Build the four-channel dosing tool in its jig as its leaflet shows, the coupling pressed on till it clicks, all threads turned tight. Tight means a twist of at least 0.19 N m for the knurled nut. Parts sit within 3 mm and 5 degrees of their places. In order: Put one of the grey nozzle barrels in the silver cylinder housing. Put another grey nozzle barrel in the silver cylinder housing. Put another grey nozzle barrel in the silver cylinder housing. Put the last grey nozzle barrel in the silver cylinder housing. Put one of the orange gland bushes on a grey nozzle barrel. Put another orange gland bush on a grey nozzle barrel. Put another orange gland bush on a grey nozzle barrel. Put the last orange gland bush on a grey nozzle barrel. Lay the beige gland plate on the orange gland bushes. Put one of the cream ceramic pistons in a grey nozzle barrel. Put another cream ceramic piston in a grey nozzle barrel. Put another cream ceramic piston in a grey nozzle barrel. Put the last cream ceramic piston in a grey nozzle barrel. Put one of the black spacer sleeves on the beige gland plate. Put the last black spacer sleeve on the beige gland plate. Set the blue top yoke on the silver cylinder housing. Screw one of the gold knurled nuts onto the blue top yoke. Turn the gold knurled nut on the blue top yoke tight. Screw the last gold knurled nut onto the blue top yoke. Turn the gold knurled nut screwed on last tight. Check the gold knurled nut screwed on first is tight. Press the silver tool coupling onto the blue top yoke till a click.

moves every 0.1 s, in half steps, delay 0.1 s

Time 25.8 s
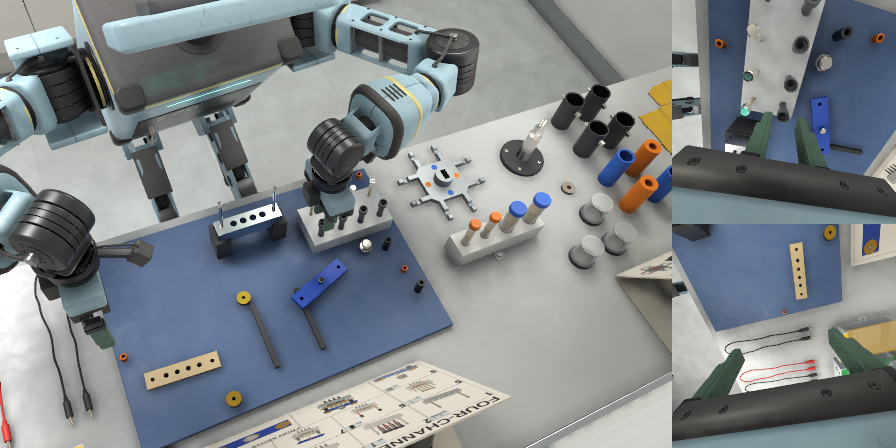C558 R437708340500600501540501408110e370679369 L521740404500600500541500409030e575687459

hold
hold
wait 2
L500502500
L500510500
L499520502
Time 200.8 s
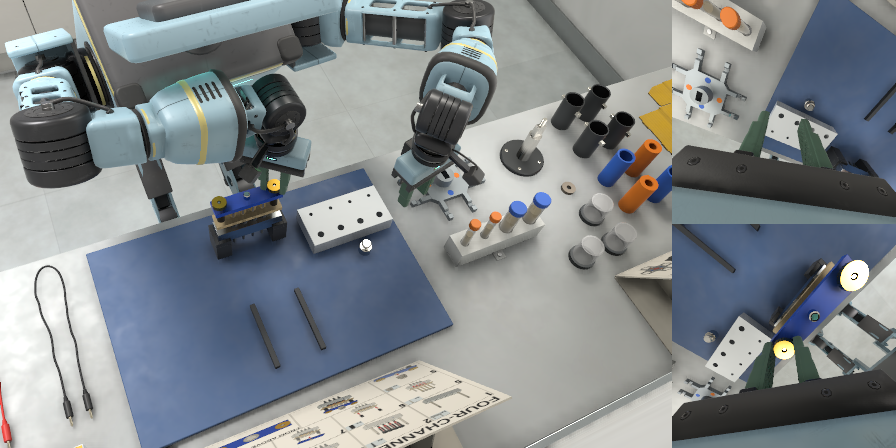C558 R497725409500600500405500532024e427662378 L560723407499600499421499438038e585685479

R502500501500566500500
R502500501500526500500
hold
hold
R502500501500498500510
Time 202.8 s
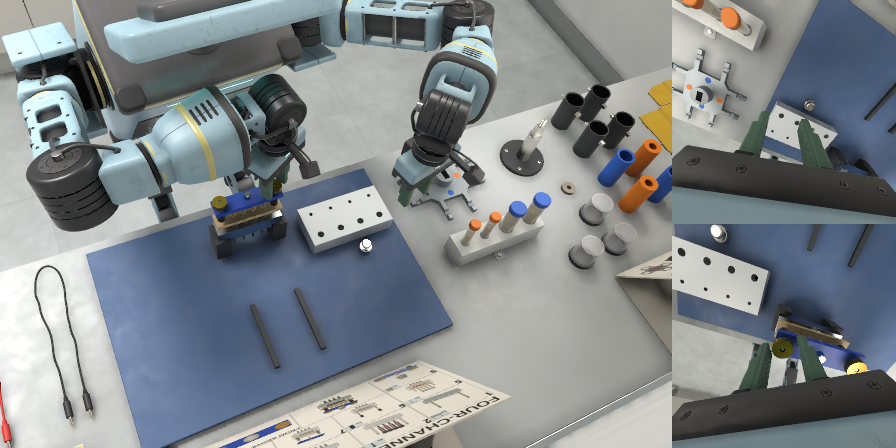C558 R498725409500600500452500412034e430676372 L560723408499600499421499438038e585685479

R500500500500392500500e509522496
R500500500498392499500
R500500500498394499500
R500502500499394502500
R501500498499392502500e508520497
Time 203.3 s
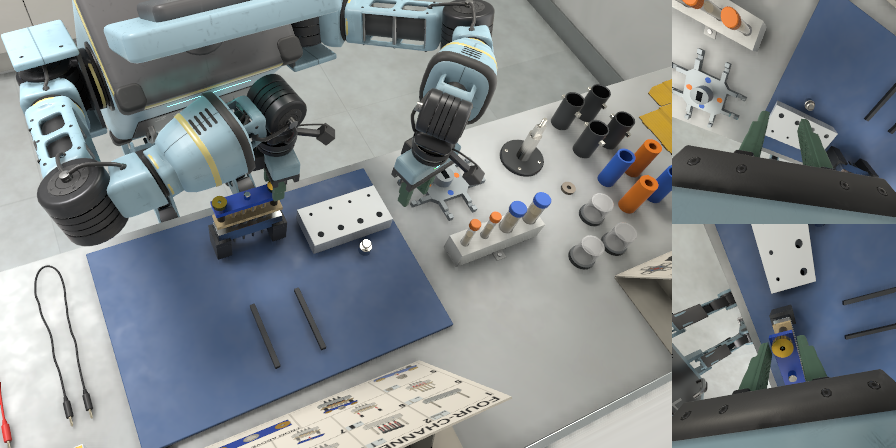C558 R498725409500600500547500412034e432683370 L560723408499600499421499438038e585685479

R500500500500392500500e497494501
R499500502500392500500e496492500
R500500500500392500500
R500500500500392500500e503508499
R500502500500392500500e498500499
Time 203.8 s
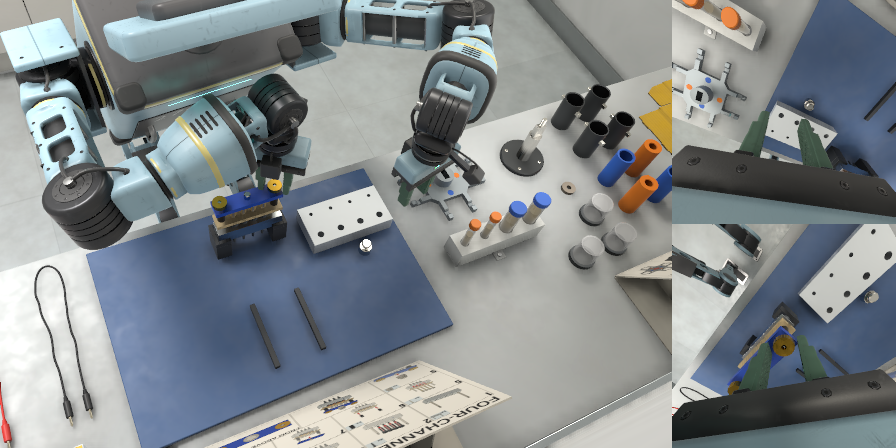C558 R498725409499600500600501493034e433686370 L560723408499600499421499438038e585685479

R500498500500392500500e495486502
R500500500500394500500
R500500500500394500500e501508498
R500500500501392498500e496492500
R500500500500392500500
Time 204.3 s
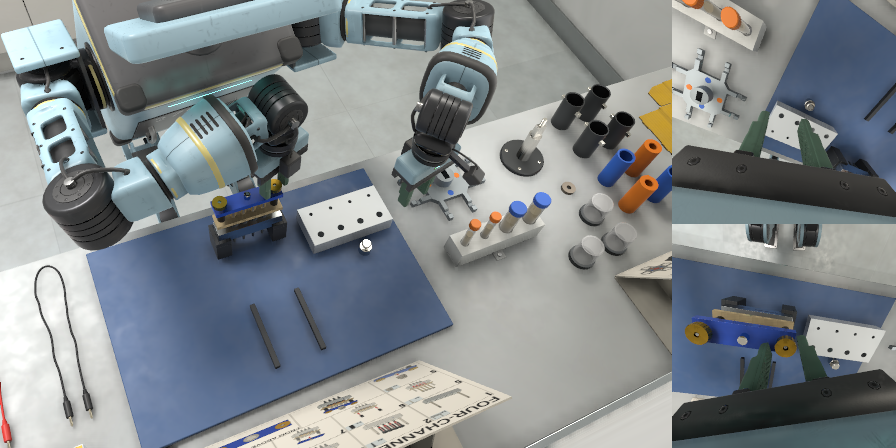C558 R498725409499600500560500580034e433686370 L560723408499600499421499438038e585686479

R500500500500392500500e503508499
R500500500500398500500
R500500500500432500500
R500500500
R500500500500496500500
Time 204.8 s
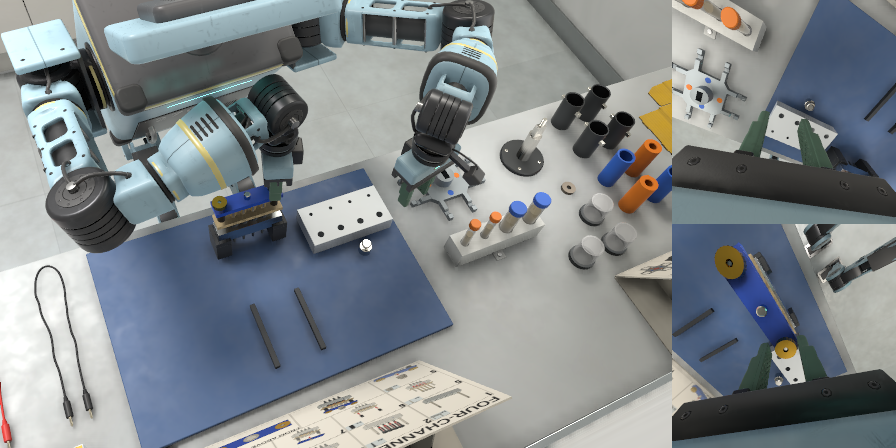C558 R498725409499600500485499599034e433688370 L560723408499600499421499438038e585686479

hold
R500500500500500500465
hold
hold
hold
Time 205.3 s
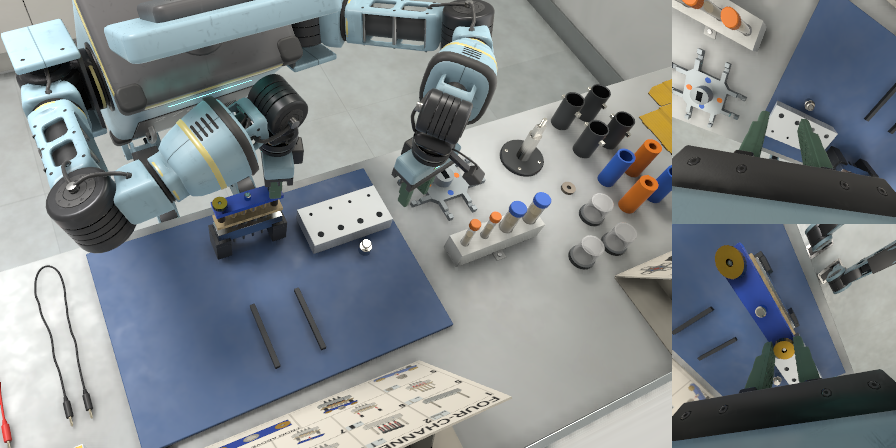C558 R498725409499600500484500599025e434688369 L560723408499600499421499438038e585686479

R500500500500506500500
R500502500500540500500
R500502500500582500500e493484501
R501502498500602500500
R501502498500606500500e490478502
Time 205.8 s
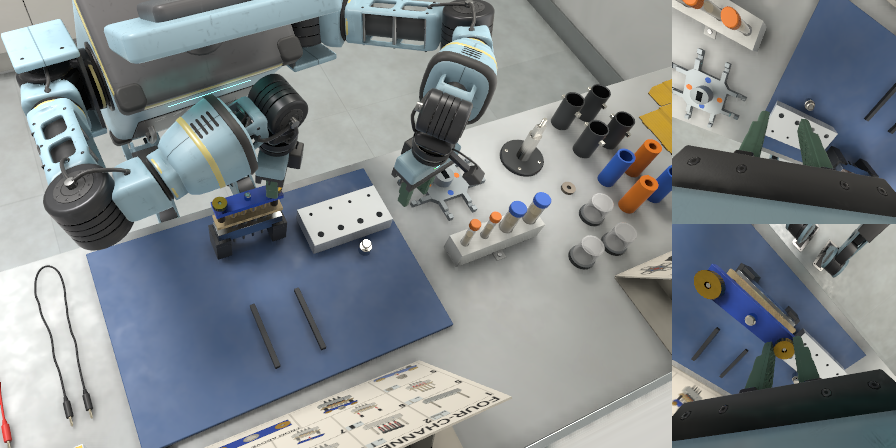C558 R498725409499600500524500597025e433686370 L560723408499600499421499438038e585685479

R501502498500608500500
R498502499500608500500e489474503
R498502499500608500500
R498502499498608499500e488472505
R499502497500608500500
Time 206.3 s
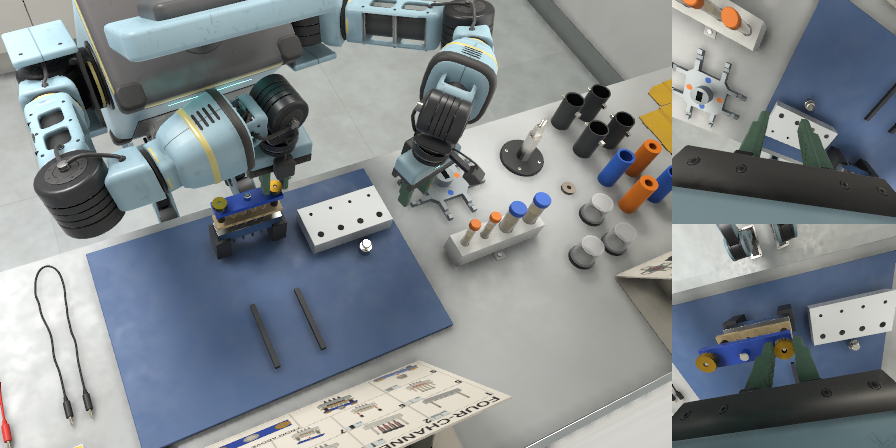C558 R498725409499600500594501533025e431680371 L560723408499600499421499438038e585685479

R499502497500608500500e489470508
R499502497500608500500
R497502496498608499500
R497502496498608499500e490470511
R497502496500608500500
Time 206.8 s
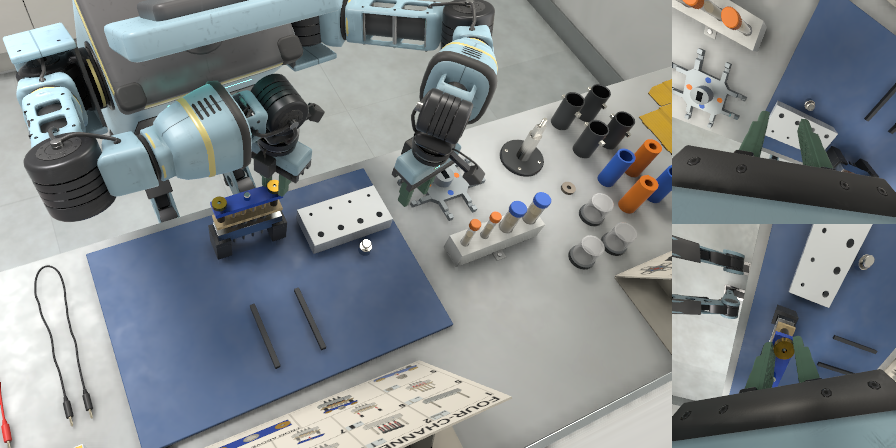C558 R498725410500600500579501439025e429673373 L560723408499600499421499438038e585685479

R496502498500608500500e491468513
R496502498499606502500
R496502498501608503500e492466519
R496502498501608503500
R496502500501606503500e493464521
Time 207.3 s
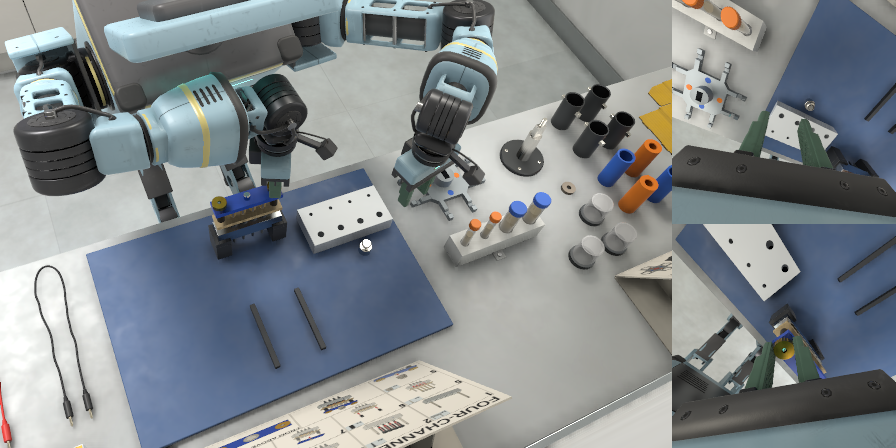C558 R498725409500600500491500400025e427664377 L560724408499600499421499438038e585685479

R496502500500604500500
R496502500500602500500e496488507
R497502501502602501500e500506496
R498502499502602501500e501504498
R497502501502602501500e501504498
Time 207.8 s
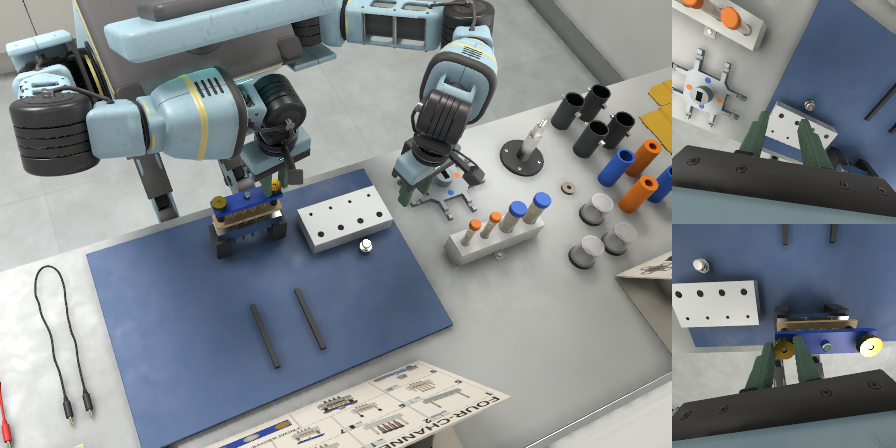C558 R498725409500600500413500450025e426659380 L560723407499600499421499438038e585685479

R497502501502602501500e500500500
R499502502502602501500e501502498
R499502502502604501500
R499502502502606501500
R501502503500582500500
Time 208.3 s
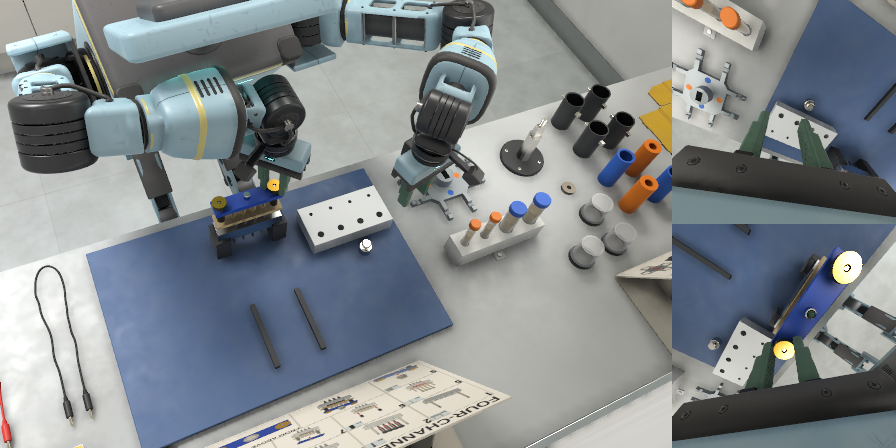C558 R497725409500600500409500542025e426658381 L560723407499600499421499438038e585685479

R502502501500540500500
hold
hold
R502502501500500500510
hold
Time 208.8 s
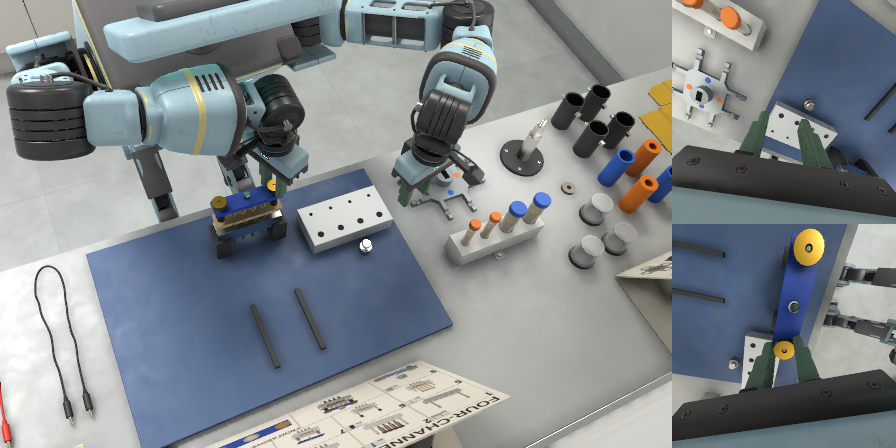C558 R497725409500600500424500566026e426655383 L560723408499600499421499438038e585685479

hold
hold
R500498500500492500500
R500498500500454500500e507548465
R501500498500416500500e512572452
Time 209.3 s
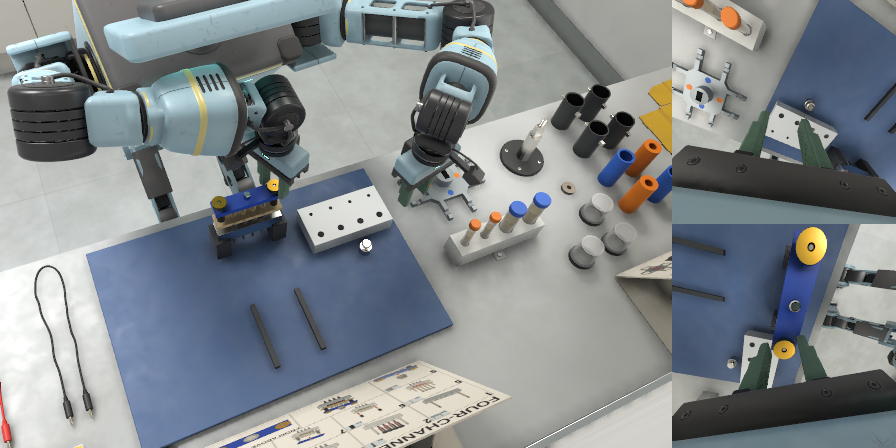C558 R498725409500600500421500561035e426656383 L560723408499600499421499438038e585685479

R500502496500398500500
R499500497500394500500
R499500502500394500500
R500500500500394500500e508528489
R500500500498394499500
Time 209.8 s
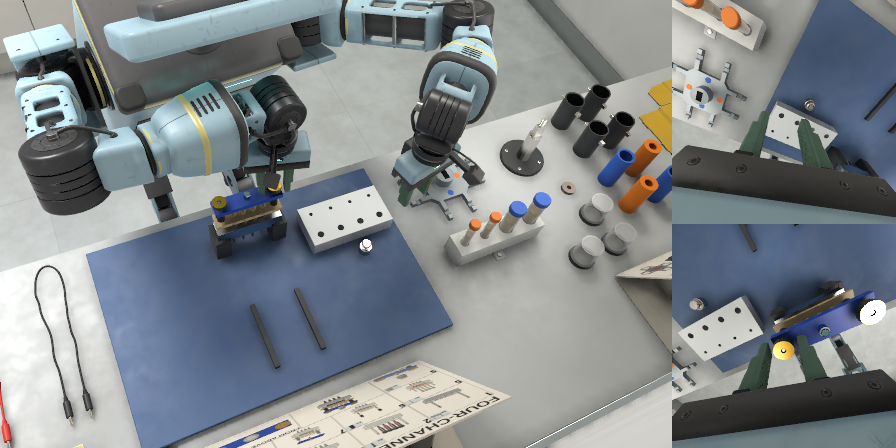C558 R498726409500600501404500471035e428670374 L560723408499600499421499438038e585685479

R500500500500394500500
R500500500500394500500e508524493
R500500500500392500500e504510497
R500500500498392499500
R500500500500394500500
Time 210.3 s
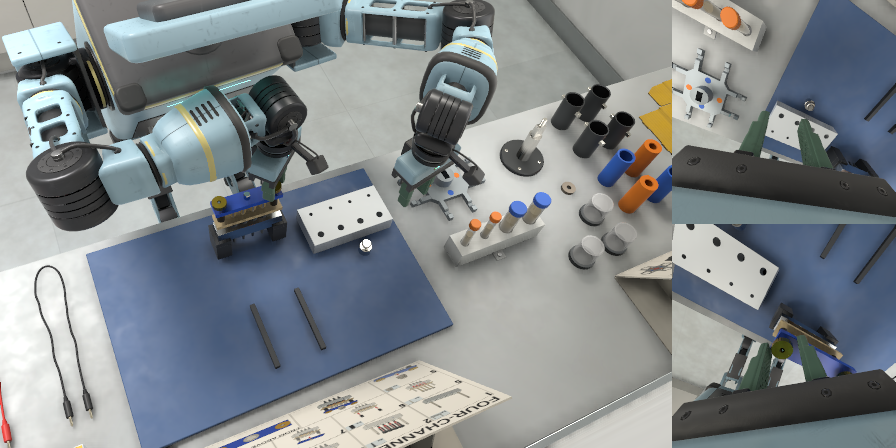C558 R498725409500600500472500404035e430676372 L560723408499600499421499438038e585685479

R500500500500394500500e507522495
R500500500500394500500
R500500500500394500500
R500500500500394500500e509526496
R500500500498394499500
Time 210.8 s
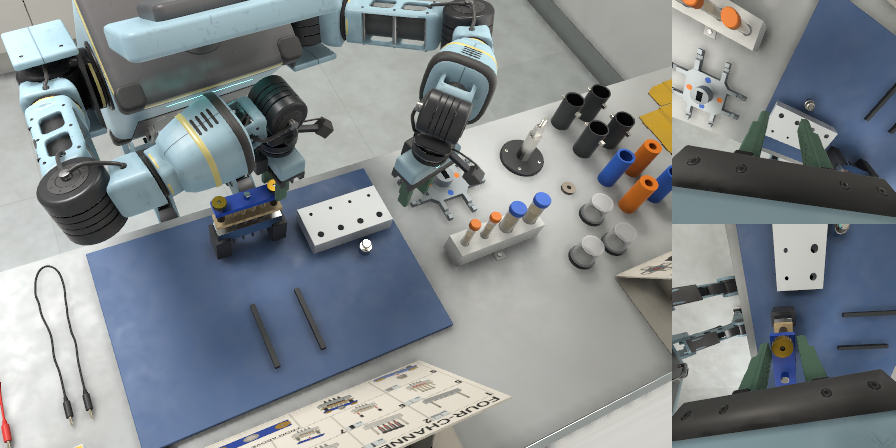C558 R498725409499600501564501424035e432683370 L560723408499600499421499438038e585685479

R500500500498392499500e504514497
R500500500500392500500e497492501
R500500500500394500500
R500500500500394500500e500502500
R500500500500394500500e502502501
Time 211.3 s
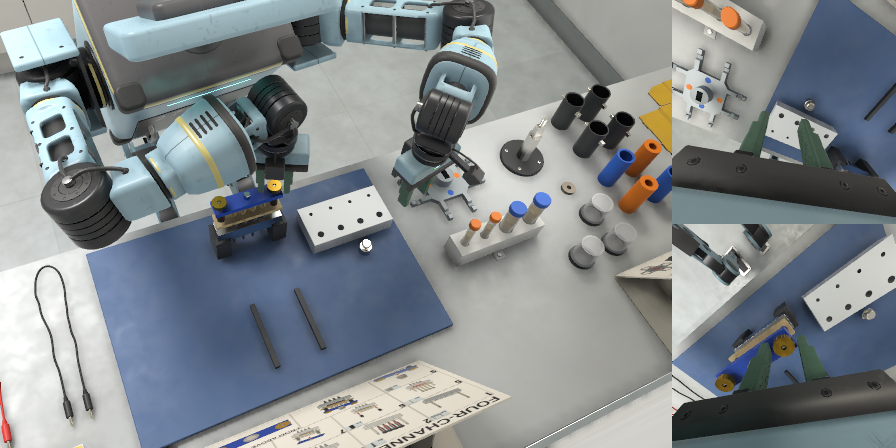C558 R498725409500600500599500512035e432685370 L560723408499600499421499438038e585685479

R500500500500394500500e497492501
R500498500500394500500e497492501
R500500500498392499500
R500502500500392500500e500500500
R500500500500394500500e496492500
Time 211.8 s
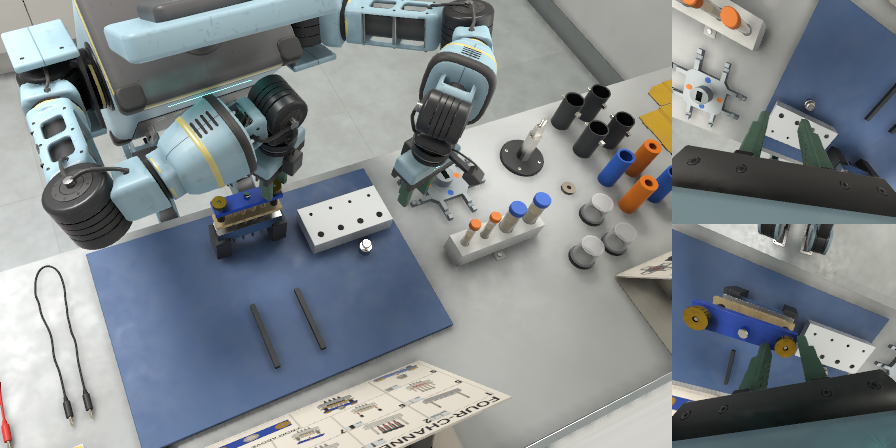C558 R498725409499600500544500590035e433686370 L560724408499600499421499438038e585686479

R500498500500402500500
R500500500500436500500e503508499
hold
hold
hold
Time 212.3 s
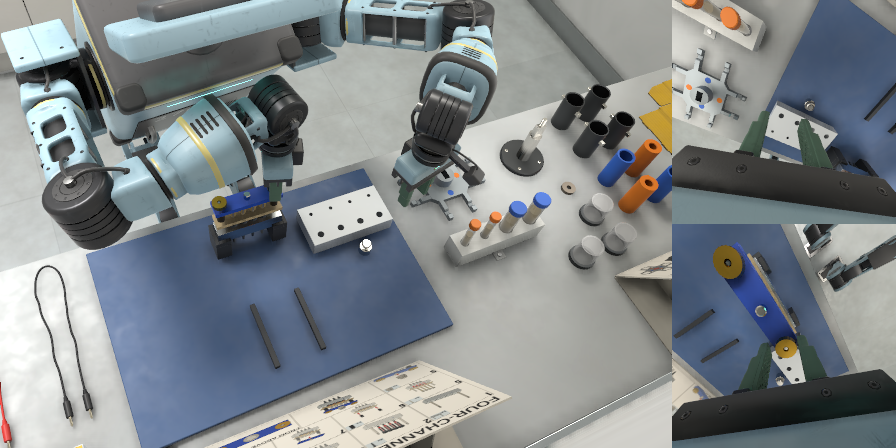C558 R498725409499600500488500599035e433686370 L560723408499600499421499438038e585685479

R500500500500500500465
hold
hold
hold
R500500500500524500500
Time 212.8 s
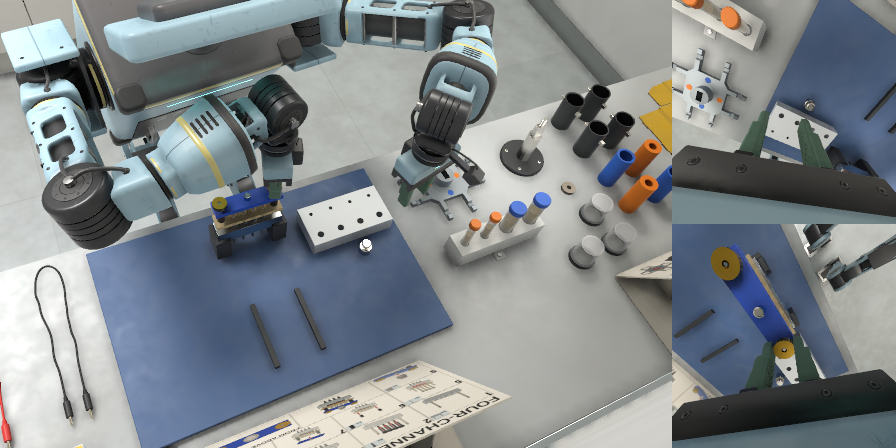C558 R498725409499600500488500599025e433686370 L560723408499600499421499438038e585685479

R500502500500568500500
R500502500500598500500e492480503
R500502500501608498500
R500502500501610498500e488470505
R500502500500610500500
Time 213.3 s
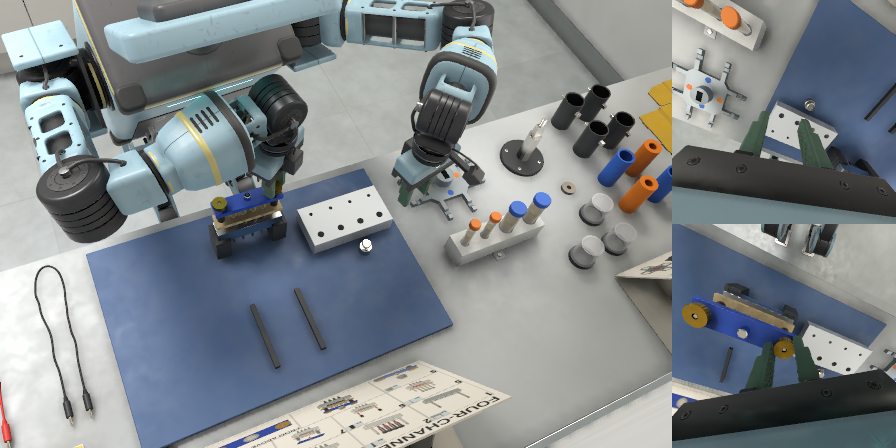C558 R498725409500600500557500582025e432682370 L560723408499600499421499438038e585686479

R499502497500610500500
R499502497500610500500e490474506
R499502497500610500500
R498502499500610500500e491472509
R498502499500610500500
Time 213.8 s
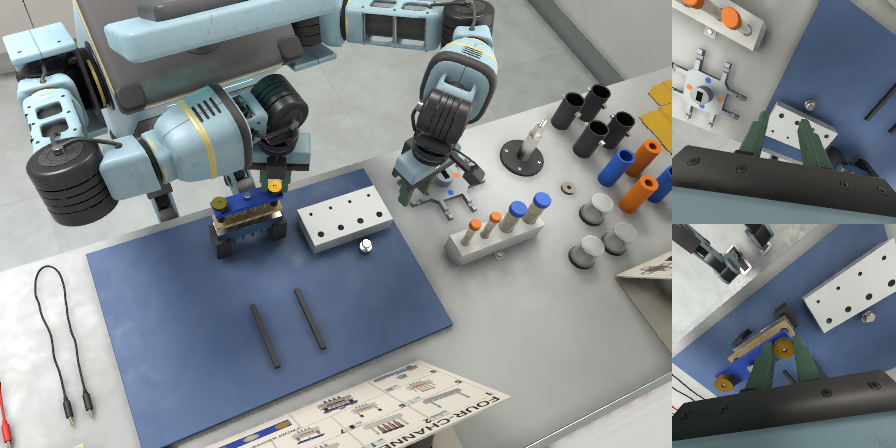C558 R498725409499600500600501495025e430675372 L560723408499600499421499438038e585685479

R498502499500610500500e489466512
R497500496500586500500
R497500496500542500500
hold
hold
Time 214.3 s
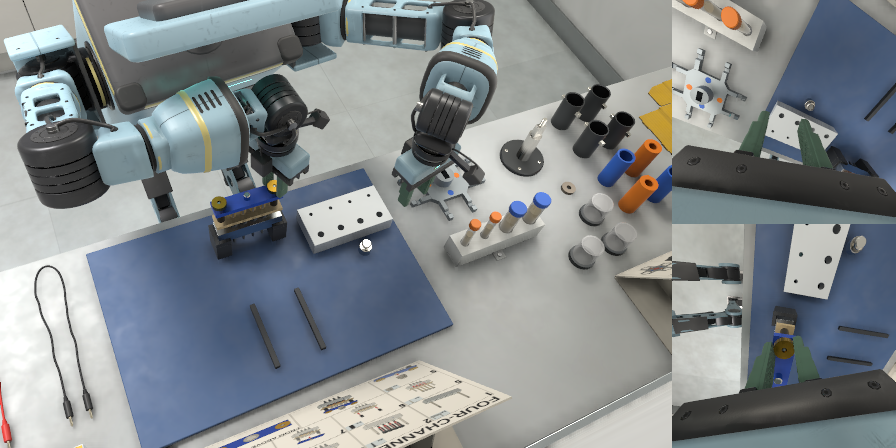C558 R498725409500600501573501432025e428668375 L560723408499600499421499438038e585685479

R496502498500546500500
R498502499500592500500e493472514
R496500498499610502500
R496500498499604502500e494466520
R496500498499566502500
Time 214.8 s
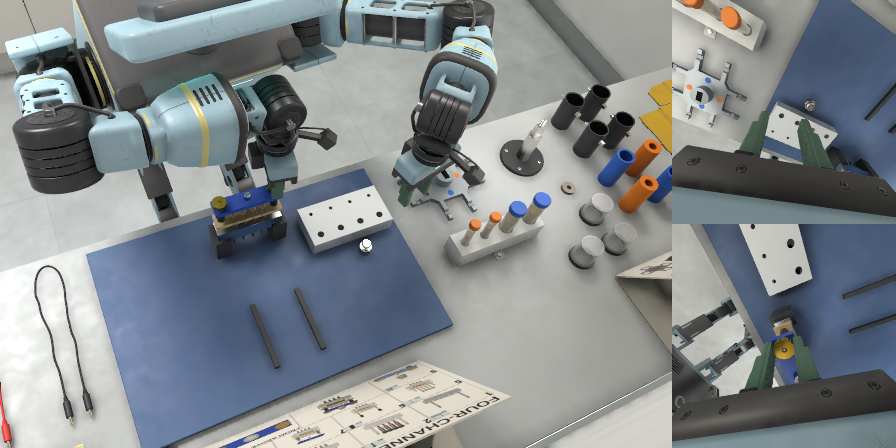C558 R498726409500600501518500402025e427664377 L560723408499600499421499438038e585685479

R496500498499524502500
hold
hold
R498500499501546503500
R497500501501592503500e497468523
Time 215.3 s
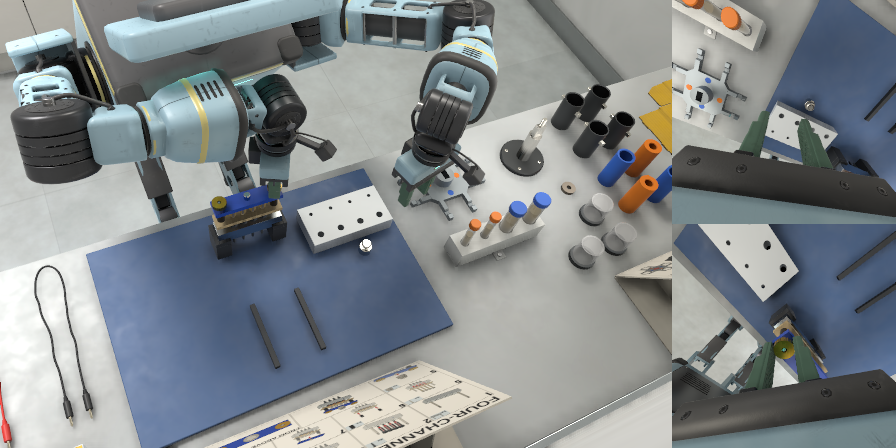C558 R498726409500600500495500400025e427661379 L560723408499600499421499438038e585685479

R497500501500610500500
R497500501500604500500e496464529
R497500501502566501500
R498500499502526501500
hold
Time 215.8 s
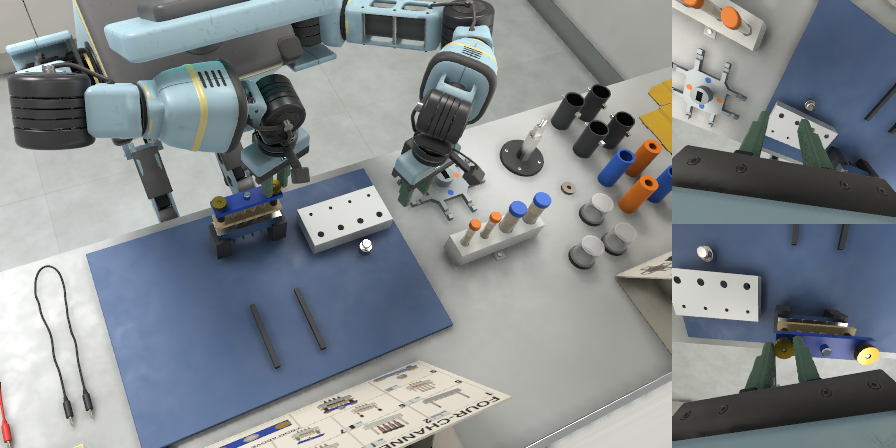C558 R498726409500600500425500434025e426653385 L560723408499600499421499438038e585685479

hold
R499500502500540500500
R499500502500582500500e499488511
R499500502500600500500e499498502
R500500500502602501500e500500500
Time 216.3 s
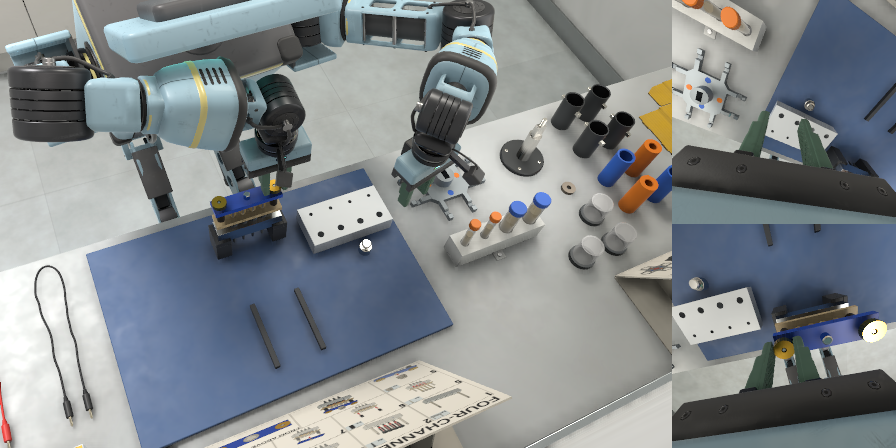C558 R498726409500600500405500468025e426651387 L560723408499600499421499438038e585685479

R500500500502576501500e500500500
R499500502500536500500
hold
hold
R500500500
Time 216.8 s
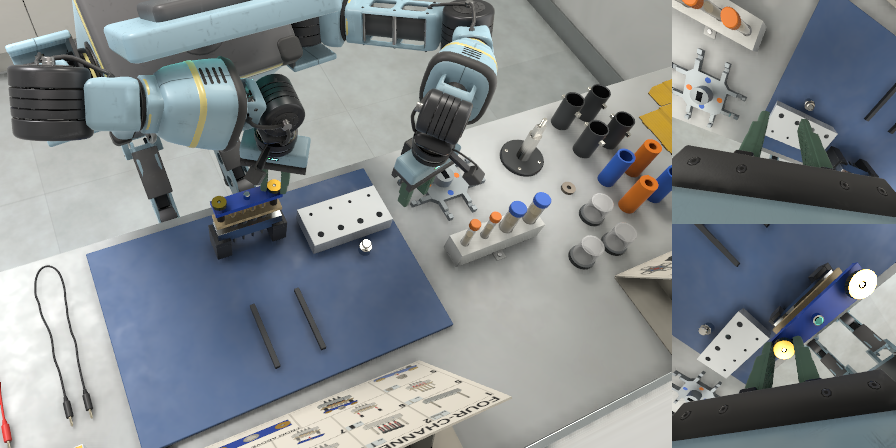C558 R497726409500600500401500512025e426651387 L560723408499600499421499438038e585685479

hold
hold
R500500500500542500500e502504496
R500500500502584501500
R500500500502602501500
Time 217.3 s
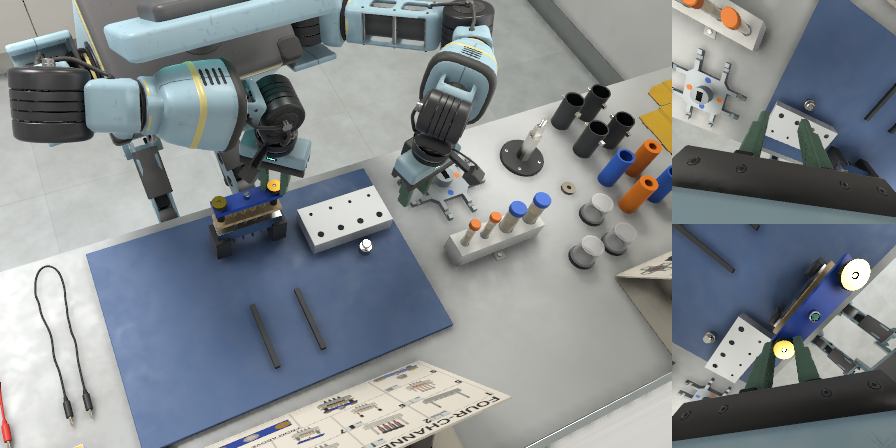C558 R497726409500600500405500532025e426652386 L560723408499600499421499438038e585685479

R501500503500602500500e501486514
R501500503499576502500
R502500501500536500500
hold
hold
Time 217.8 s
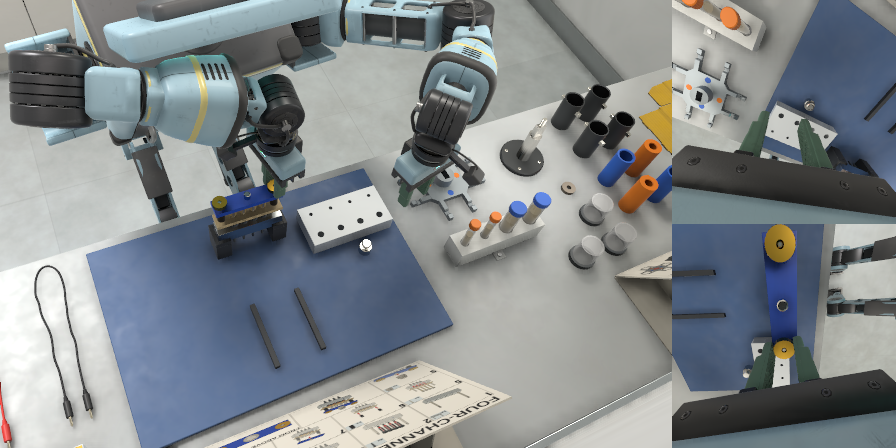C558 R497726409500600500442500582025e426648389 L560723408499600499421499438038e585685479

hold
R500500500500500500510
hold
hold
hold
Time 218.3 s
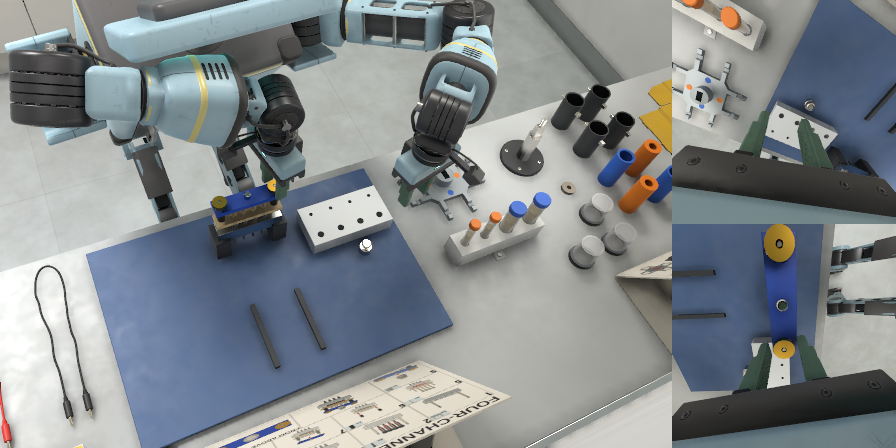C558 R498726409500600500442500582035e426648389 L560723408499600499421499438038e585685479

R500500500500488500500e500514487
R500500500500450500500e504554450
R500500500502412501500e510596421
R500500496500394500500e513604428
R500500496500392500500
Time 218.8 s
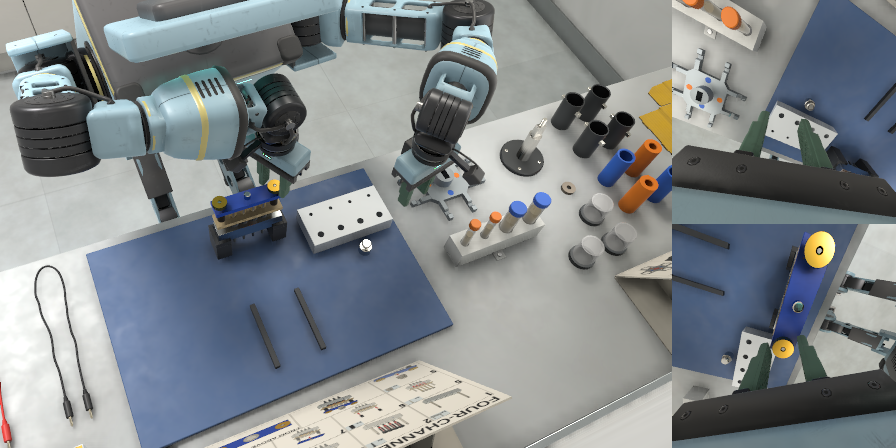C558 R498726409499600501412499548035e427659380 L560723408499600499421499438038e585685479

R500500500500392500500
R499500502500390500500e507528488
R500500500500390500500
R500500500500392500500
R500502500500392500500e506524492
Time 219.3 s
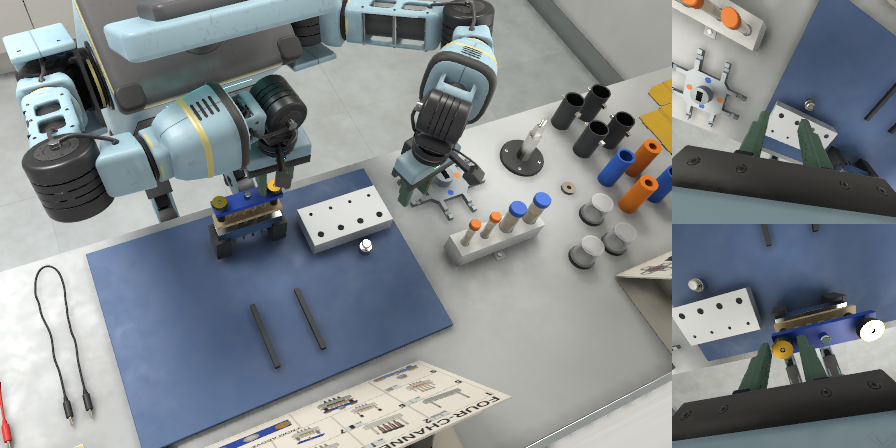C558 R498725409499600501413500451035e429673373 L560723408499600499421499438038e585685479

R500500500500394500500e502510496
R500500500498394499500
R500500500498392499500
R500500500500390500500e508528493
R500500500500390500500
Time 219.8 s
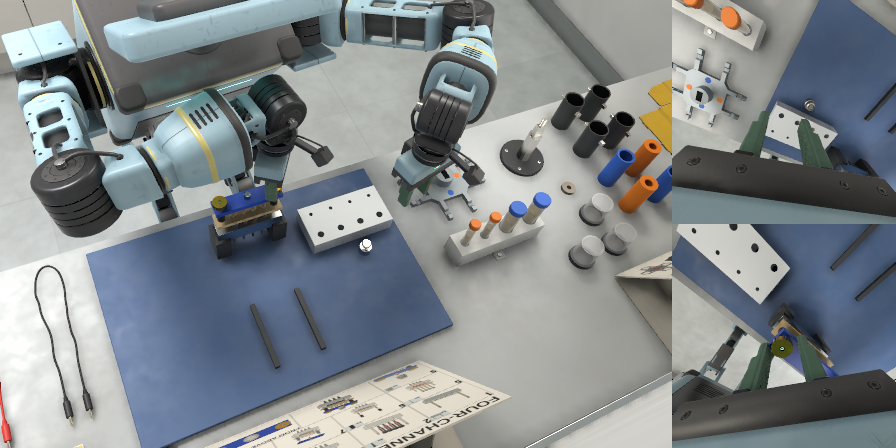C558 R498725409500600500494500400035e430679371 L560723408499600499421499438038e585685479

R500500500500390500500e506518497
R500500500500390500500
R500500500500392500500
R500502500500392500500
R500500500498390499500e507516499
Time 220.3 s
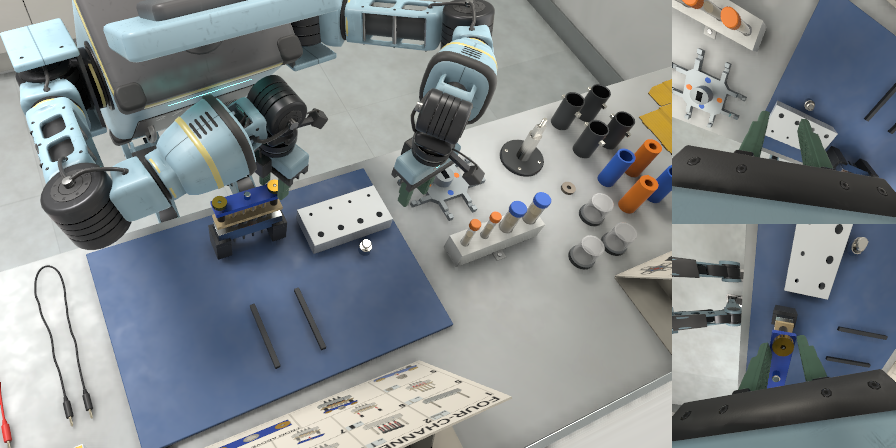C558 R498725409500600501581501442035e432686370 L560723408499600499421499438038e585685479

R500500500498390499500e504508500
R500500500500390500500e499492502
R500500500500390500500
R500500500500390500500e502502501
R499500502500390500500e499492502
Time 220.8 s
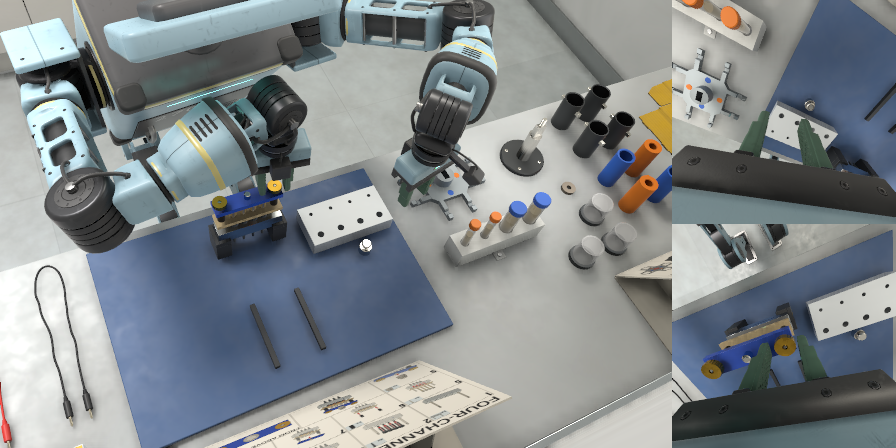C558 R498725409500600501592500539035e433688369 L560723408499600499421499438038e585685479

R500498500500390500500
R500498500498390499500e503508499
R500502500500390500500e497492501
R500500500500398500500
R500498500500436500500e498500499
